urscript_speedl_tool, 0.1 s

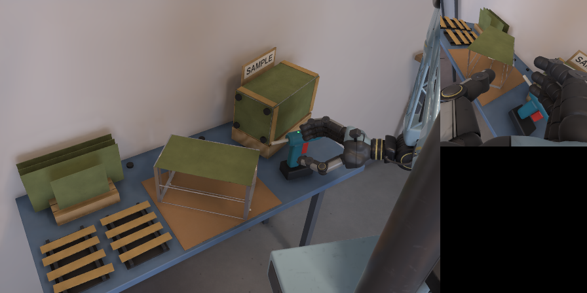R 272 753 880, -92 23 31, 21 -38 90, 68, tips 0 -47 175, 30 44 178, 0 45 178, -30 44 178. Base. Camera 986, 2 65 76, 100 -3 0

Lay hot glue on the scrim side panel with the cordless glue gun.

speedl(in_tool([-0.167, 0.001, -0.008, -0.74, 0.07, 0.13]), a=5)
rq_move(140)
set_thumb([0.000, 0.000, 0.000])
set_index([0.000, 0.000, 0.000])
set_middle([0.000, 0.000, 0.000])
set_ring([0.000, 0.000, 0.000])
set_base([0.000, 0.000, 0.00])
